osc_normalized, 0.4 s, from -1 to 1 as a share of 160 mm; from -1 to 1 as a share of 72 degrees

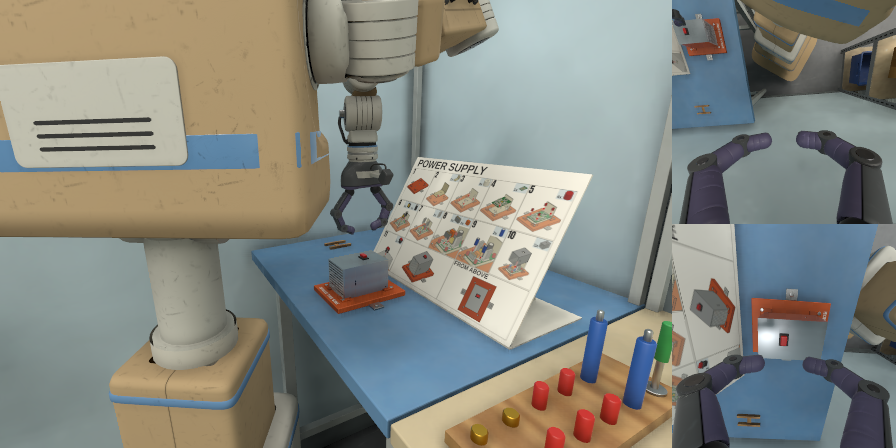R 246 -253 135, 0 0 -100, -56 83 0, 39, tips 0 -28 130, 0 27 131. L 264 138 427, 0 0 -100, -51 86 0, 25, tips 0 21 130, 0 -20 130. Base. Camera -458 -281 350, 96 11 -27, 11 -99 -3

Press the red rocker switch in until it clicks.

[0.065, 0.121, 0.464, 0.000, 0.000, 0.000, 0.29, 0.000, 0.000, 0.000, 0.000, 0.000, 0.000, 0.000, 0.000, 0.000, 0.000, 0.000, 0.000, 0.61, 0.000, 0.000, 0.000, 0.000, 0.000, 0.000, 0.000, 0.000, 0.000]
